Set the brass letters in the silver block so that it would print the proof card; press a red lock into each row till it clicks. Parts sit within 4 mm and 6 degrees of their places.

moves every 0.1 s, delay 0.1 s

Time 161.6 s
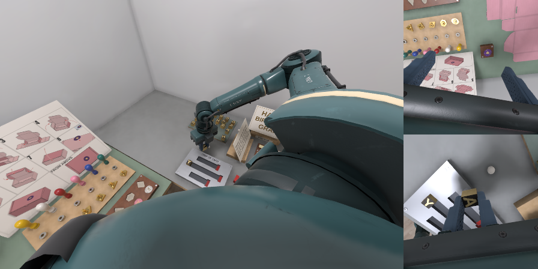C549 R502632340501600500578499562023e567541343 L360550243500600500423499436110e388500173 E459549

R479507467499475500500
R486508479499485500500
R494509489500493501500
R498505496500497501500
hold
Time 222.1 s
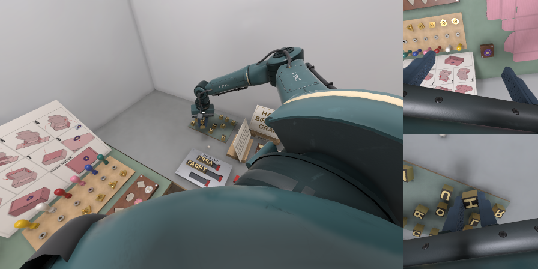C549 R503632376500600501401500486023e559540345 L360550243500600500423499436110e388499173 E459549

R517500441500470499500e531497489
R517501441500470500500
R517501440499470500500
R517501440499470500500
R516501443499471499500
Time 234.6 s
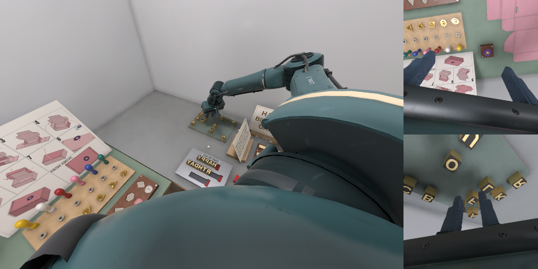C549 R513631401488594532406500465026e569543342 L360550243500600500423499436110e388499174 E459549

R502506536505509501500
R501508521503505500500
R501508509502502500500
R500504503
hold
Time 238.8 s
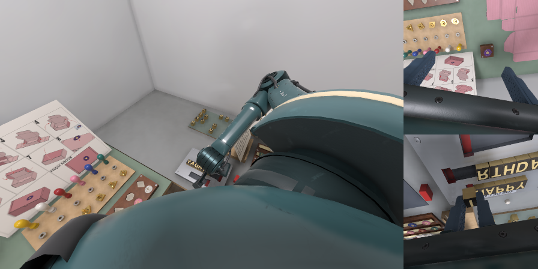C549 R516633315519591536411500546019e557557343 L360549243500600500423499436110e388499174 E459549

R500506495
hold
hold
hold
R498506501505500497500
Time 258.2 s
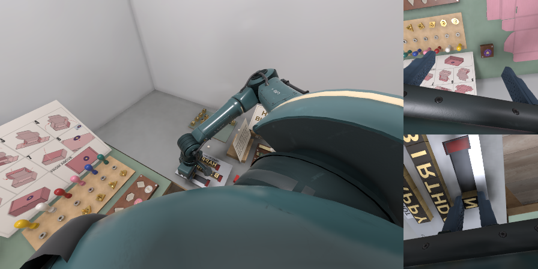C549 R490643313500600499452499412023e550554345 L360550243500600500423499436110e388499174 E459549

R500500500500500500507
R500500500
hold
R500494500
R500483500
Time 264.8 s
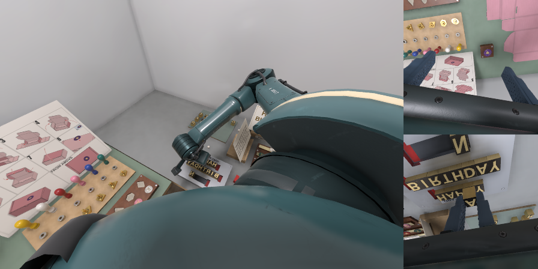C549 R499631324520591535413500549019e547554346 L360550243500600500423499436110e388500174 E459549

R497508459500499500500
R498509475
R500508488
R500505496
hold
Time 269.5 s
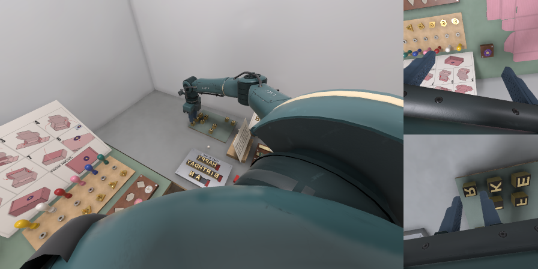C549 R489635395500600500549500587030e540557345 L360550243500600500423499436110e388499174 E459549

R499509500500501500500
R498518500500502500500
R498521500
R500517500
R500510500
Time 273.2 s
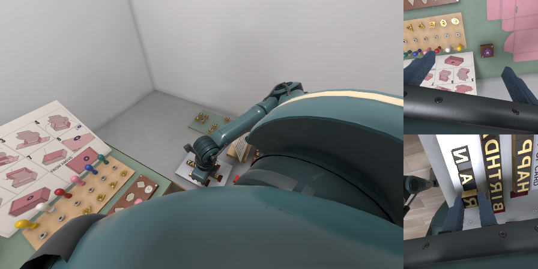C549 R503636306500600500549500587023e568561339 L360550243500600500423499436110e388500174 E459549

R495511503490499504500
R497510504493500504500
R499506502
R500503501
R501502502501500499500
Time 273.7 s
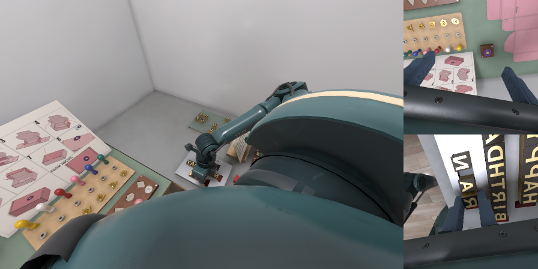C549 R502640307495599490548511587023e571560338 L360550243500600500423499436110e388500173 E459549

R501502501503500498500e492500503
R500504500506500497500e487505503
R499505500507500497500
R498505500505500497500
R494503502
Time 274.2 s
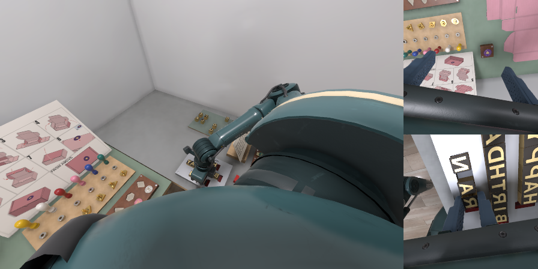C549 R502642307499600498548502588023e567562339 L360550243500600500423499436110e388500174 E459549

R490501505
R490500505
R494500503
hold
R499499501
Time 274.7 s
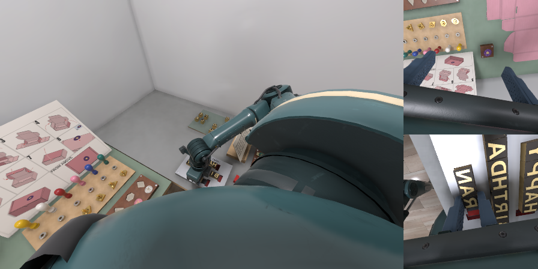C549 R499643308501600499548501588023e562564339 L360550243500600500423499436110e388499173 E459549

hold
hold
R500500500500500500510
R500500500500500500507
hold
hold
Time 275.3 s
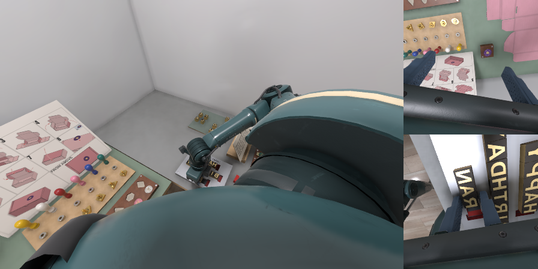C549 R498643309500600499548501588030e562564340 L360550243500600500423499436110e388499174 E459549

R500498500
R500489500
R502479503
R509479515
R517486530500501499500
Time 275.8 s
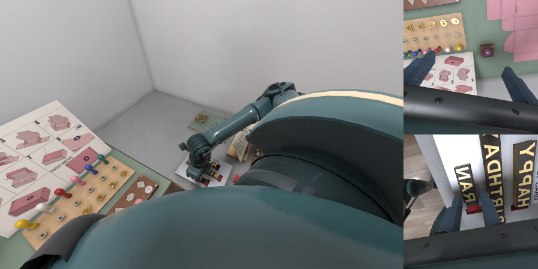C549 R499637310500600499548501588030e564562340 L360550243500600500423499436110e388500174 E459549

R525492543499502498500
R529495550499502498500
R532497555499502498500
R533498556499502497500
R533498557499502497500
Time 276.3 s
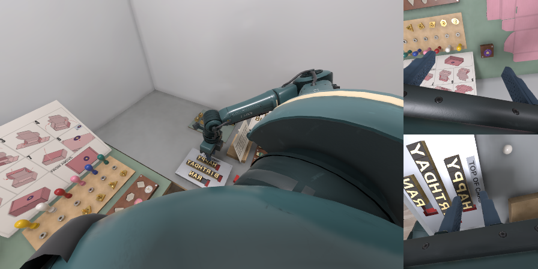C549 R513634334504600497551500586030e579551336 L360550243500600500423499436110e388500174 E459549

R532498557499501498500
R532497557499501498500
R533497556499502498500
R533498556499502498500
R532498556499501498500e493499505
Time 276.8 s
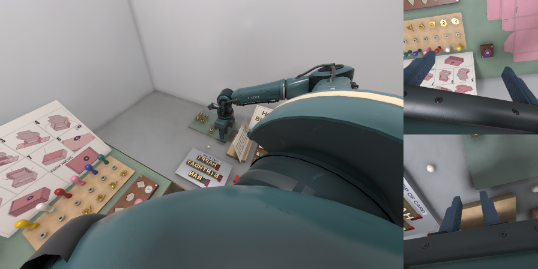C549 R531632364507600494554501584030e586546332 L360550243500600500423499436110e388500174 E459549

R531498556500501497500e488500508
R531499554500502497500
R528502547
R523505538499501498500
R515509525
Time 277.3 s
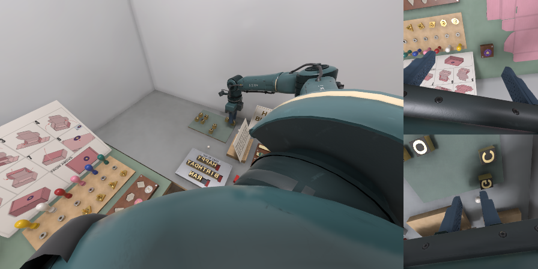C549 R547632391510599492556501583030e579548336 L360550243500600500423499436110e388500173 E459549

R507509513
R503506505
hold
hold
hold
R500509498500499500500
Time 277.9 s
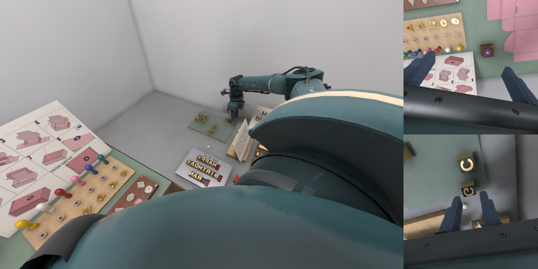C549 R550635396511599492556500583030e574551339 L360550243500600500423499436110e388500174 E459549

R500516497500497500500
R499520498
R499517500
R500510500
hold
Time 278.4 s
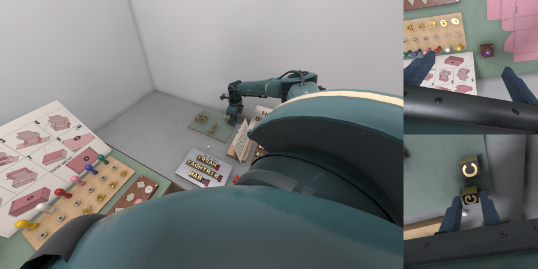C549 R550643395512599492554500584030e572554339 L360550243500600500423499436110e388500173 E459549

hold
R500500500500500500470
hold
hold
hold
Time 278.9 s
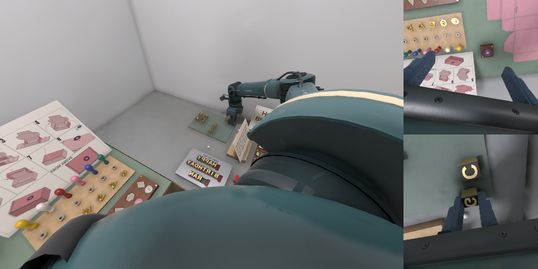C549 R550643395512599492554500584024e572554339 L360550243500600500423499436110e388500173 E459549

hold
hold
R500483500
R499467497
R493469484
R485483469
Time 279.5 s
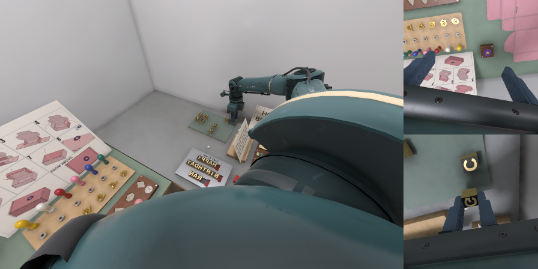C549 R549635394512599493554500584023e575551338 L360550243500600500423499436110e388500173 E459549

R479494456500499500500
R475497448
R473499443499499500500
R471500441499499500500
R471501441499498500500
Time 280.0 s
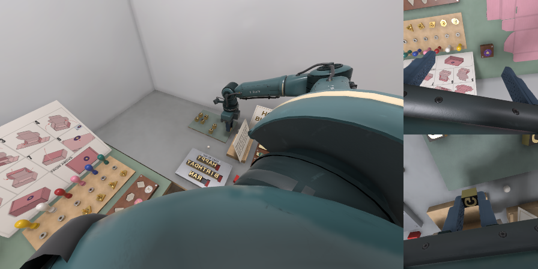C549 R537632369512599493553500585023e585546333 L360550243500600500423499436110e388500174 E459549

R471501441
R472501442e494502504
R471500441500499500500
R471500442
R472501441499499500500
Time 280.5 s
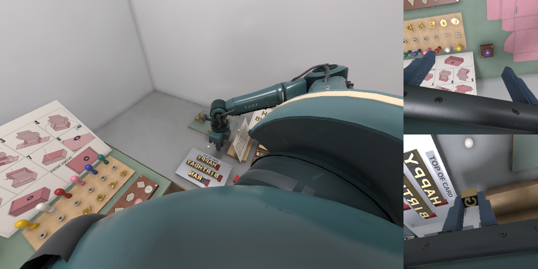C549 R520632335512599494550499586023e582548334 L360550243500600500423499436110e388499174 E459549

R472501442499499500500
R473501444
R476504451500499500500e466520511
R481507461e468519508
R487509474e477516504
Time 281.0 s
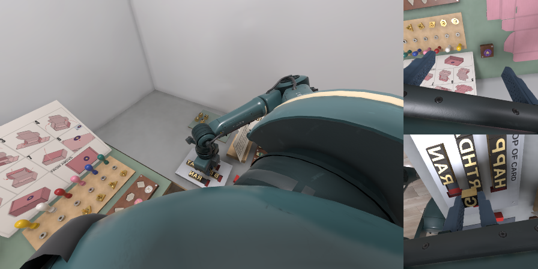C549 R508633310513599494549499587023e570556339 L360550243500600500423499436110e388500174 E459549

R493509486e489510502
R498505495
hold
R500500500500499500500
hold
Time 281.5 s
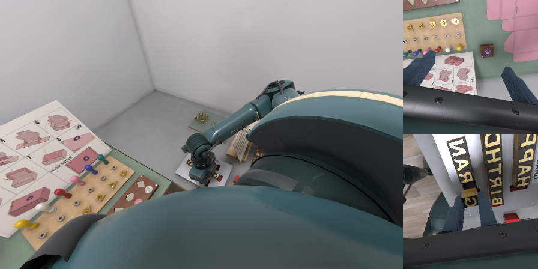C549 R505636305513599493548500587023e563561341 L360550243500600500423499436110e388499174 E459549

hold
R497506502494500503500
R495512503490500505500
R496511503492500504500
R499506501
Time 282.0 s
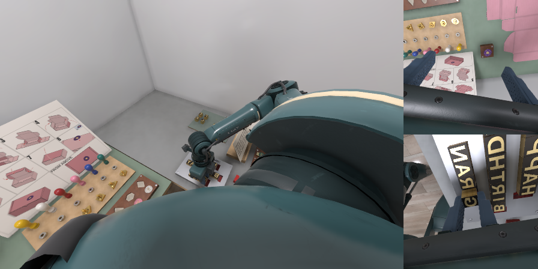C549 R504639306508598485548509587023e565561340 L360550243500600500423499436110e388499174 E459549

R501502501500500500500
R501502502502500499500
R501503501504500498500
R500504500506500497500
R499505500506500497500
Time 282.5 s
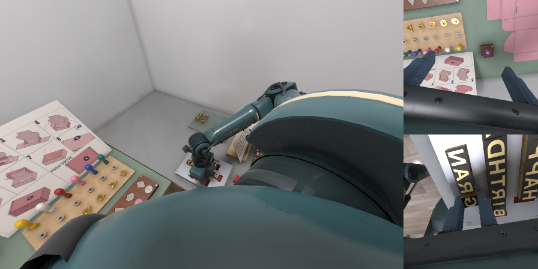C549 R504641306510599487548507588023e565561340 L360550243500600500423499436110e388499174 E459549

R498505500505501497500
hold
R499501500
hold
hold
R499500500500499500510
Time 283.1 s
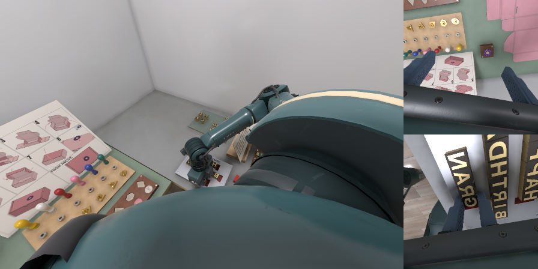C549 R503643306513599493549500587023e560564340 L360550243500600500423499436110e388499174 E459549

R499500500500499500506
R500501500500500500500
hold
R500494500
R500482500
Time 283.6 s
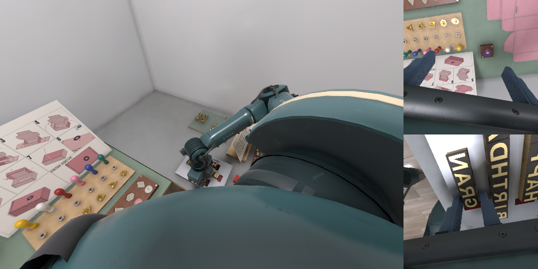C549 R503643306513599493548500588029e560564340 L360550243500600500423499436110e388499174 E459549

R500472500
R500468500
R500470500
R500475500
R500483500e501490503
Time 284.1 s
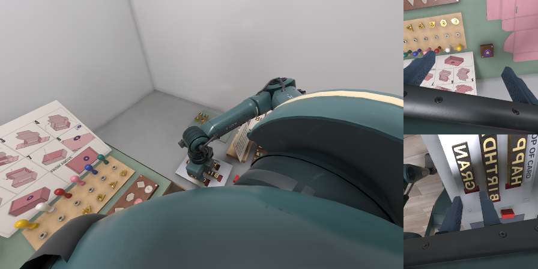C549 R503628306513599493548500588029e562559341 L360550243500600500423499436110e388499174 E459549

hold
hold
R500500500
hold
B498500495
B492500482
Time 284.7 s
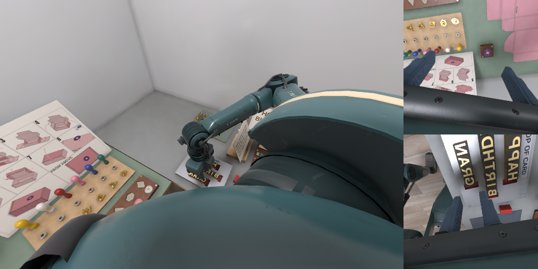C549 R503625306513599493548500588029e562557342 L360550243500600500423499436110e388500174 E459549

B485499464
B479499448
B476499440
B475500440
B479499450
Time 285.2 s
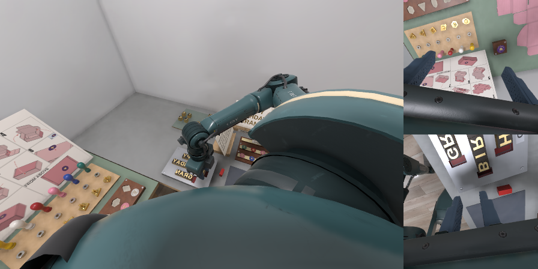C549 R503625306513599493548500588029e562557342 L360550243500600499423499436110e388499173 E459549

B485499464
B494500484
hold
hold
hold
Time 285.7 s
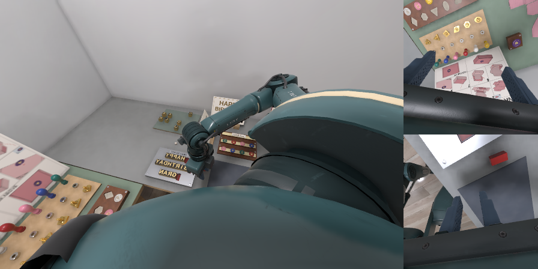C549 R503625306513599493548500588029e562557342 L360550243499600499423499436110e388499174 E459549

hold
hold
hold
R511501511500498500500
R524502524500495499500
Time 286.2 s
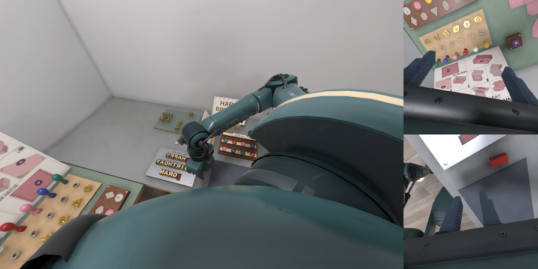C549 R503625306513599493548500588029e562557342 L360550243500600500423499436110e388500174 E459549

R535504534500493499500
R540504539499492499504
R543504541499491499500
R543504543500490499500
R544504544500490499500
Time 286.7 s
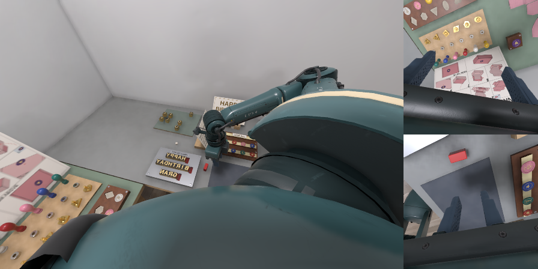C549 R521627323515599493537500593033e583548334 L360550243500600500423500436110e388500173 E459549

R544504544500491498494
R544505543500491498500
R544505543500490498500
R544504543500490499500
R544504543500491499500
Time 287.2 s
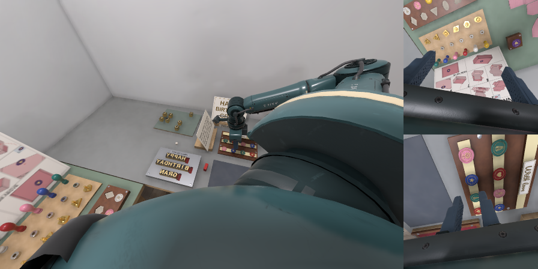C549 R544630346518598496521500598027e596540324 L360550243500600500423499436110e388500174 E459549

R544504544500491499500
R543504544500490498500
R543504543501490498500
R542506541501491499500
R536508535500492499500
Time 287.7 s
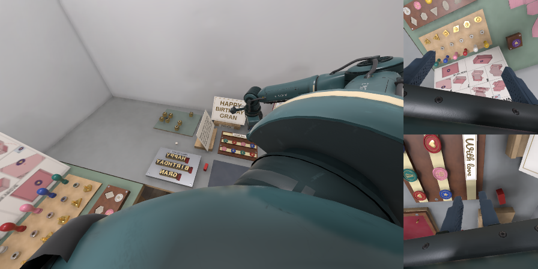C549 R568632368521598499504500600027e598538322 L360550243500600500423499436110e388500173 E459549

R529509529500493499500
R518510519
R509510510501498499500
R503506504
hold
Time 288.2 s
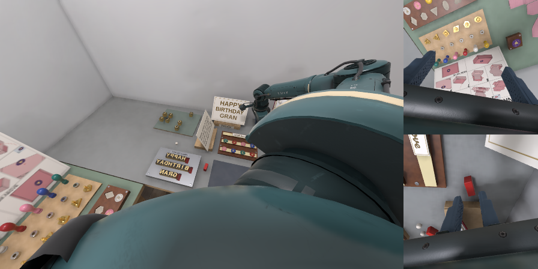C549 R581637381522598501495500600027e595541325 L360550243500600500423499436110e388500173 E459549

hold
hold
hold
R499509498500499500500
R499518497
R499522497
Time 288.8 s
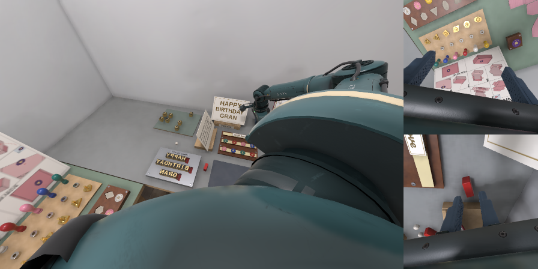C549 R581638381522597502494500600027e595541325 L360550243500600500423499436110e388500174 E459549

R500519500
R500512500
hold
hold
R500500500500499500473
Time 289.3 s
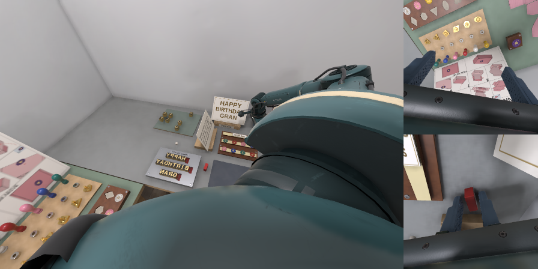C549 R581646381522597502494500600027e592544327 L360550243500600500423499436110e388500174 E459549

hold
hold
hold
hold
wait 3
R500482500
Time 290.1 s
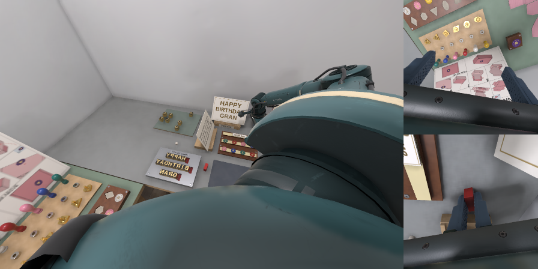C549 R581646381522597502493500600013e592544327 L360550243500600500423499436110e388500174 E459549

R498467498
R489468488500495500500
R478482475499489500500
R468491466499484500500
R462496459500481500500
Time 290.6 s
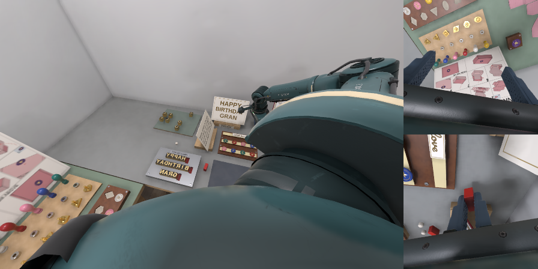C549 R576635376522597503485500599013e597538322 L360550243500600500423499436110e388500174 E459549

R460499455500479500500
R458500453499479500500
R458500453499479500500
R458501454500479501500
R457501453500478501500
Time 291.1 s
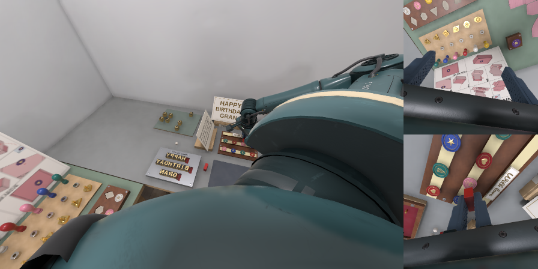C549 R555634353520597511450500587013e599536320 L360550243500600500423499436110e388500174 E459549

R457501454499479500500
R458503455499479499500
R460507456500480500500
R465511461500483500500e471528520
R472515469500486500500
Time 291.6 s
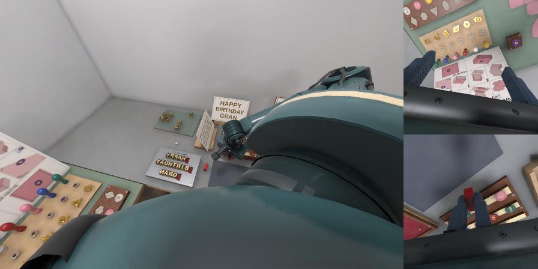C549 R533635329514597518421500561013e591547328 L360550243500600500423499436110e388499174 E459549

R481515481500491500500
R492514489499495500500
R497512496
R499512499500500501500
R500511500500501500500
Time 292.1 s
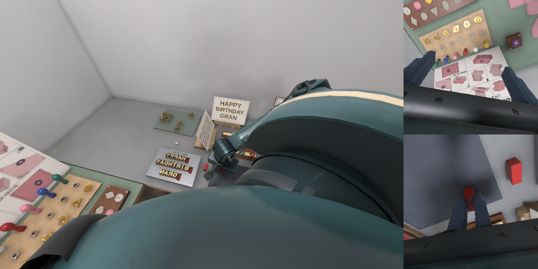C549 R524642320511598519413500549013e581556333 L360550243500600500423499436110e388500174 E459549

R500509500
R500506500
hold
hold
hold
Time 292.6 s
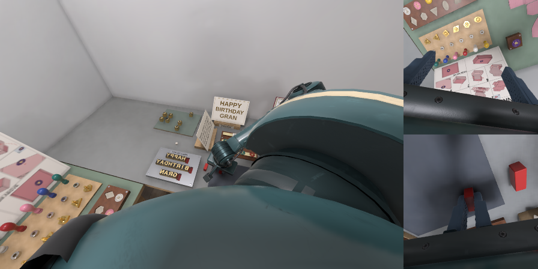C549 R524645320511597519413500549013e580558333 L360550243500600500423499436110e388500174 E459549

R501502500
R501501500500500500510
R500501500500500500509
hold
hold
R501498500
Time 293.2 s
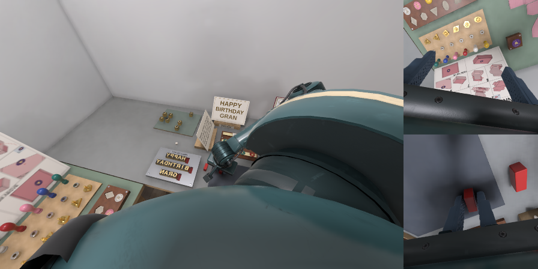C549 R524646319511598519413500549022e580558333 L360550243500600500423499436110e388500173 E459549

R501488500
R500478500500499500500
R499479501498489501500
R498486501495478502521
R498493500492467502500
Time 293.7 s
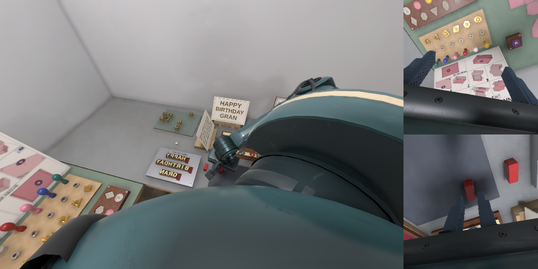C549 R524638320508598518408500540022e583554332 L360550243500600500423499436110e388500174 E459549

R498497499491461502500
R499499499490458500500
R499499500490457498500
R499499500491456497500
R501500500491456496500
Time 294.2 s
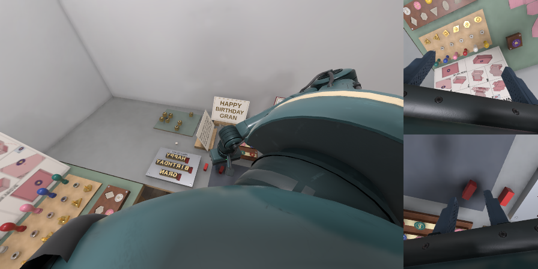C549 R523637319500600503405501469043e589548329 L360550243500600500423499436110e388500174 E459549

R501499500492458495500
R502499500493461494500
R502499501495469494500
R501500501497478496500
R501500501499488498500e493498505
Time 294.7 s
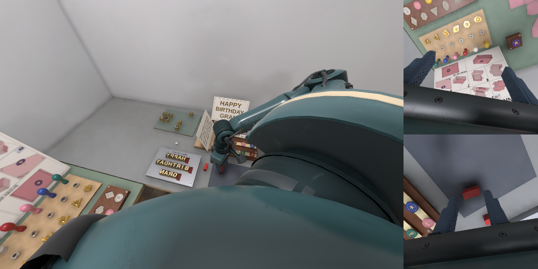C549 R524636319510599493444500417043e586549332 L360550243500600500423499436110e388500173 E459549

hold
hold
R500500499
R500501499
R500508499
R500515499500499500500
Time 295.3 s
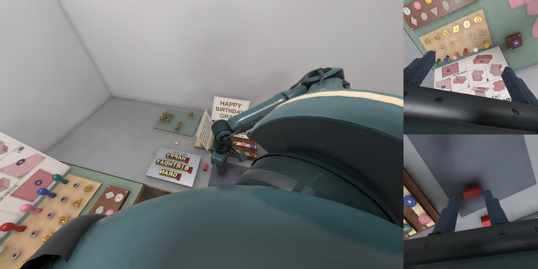C549 R524636319512599493450500413043e584548333 L360550243500600500423499436110e388500174 E459549

R500518499
R500516499
R500510499
hold
hold
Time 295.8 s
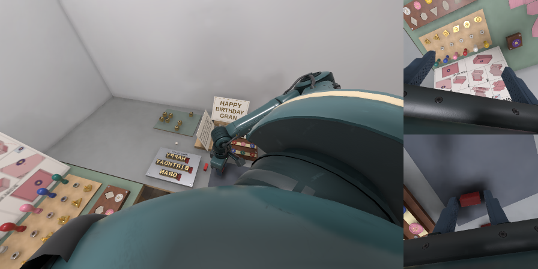C549 R524644319512599493451500413043e581552334 L360550243500600500423499436110e388500173 E459549

R499500500500500500460
R499500501500500500460
R500500501500500500460
hold
hold
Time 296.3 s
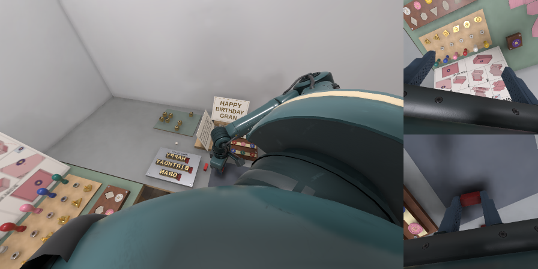C549 R524644319512599493451500413031e581552334 L360550243500600500423499436110e388500173 E459549

hold
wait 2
R500482500
R497466500
R485468504500498500500
R470480509500494499500
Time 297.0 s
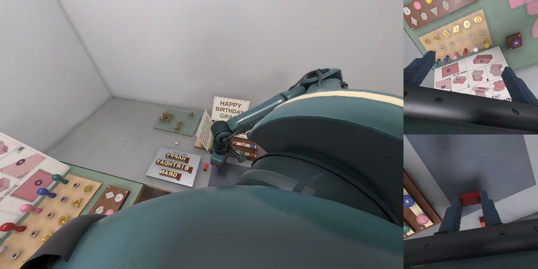C549 R523635319512599493451500413031e583549333 L360550243500600500423499436110e388500174 E459549

R457488514499492499500
R449492515499491500500
R446496515500490501500
R446501515501490500500
R453507514501491500500
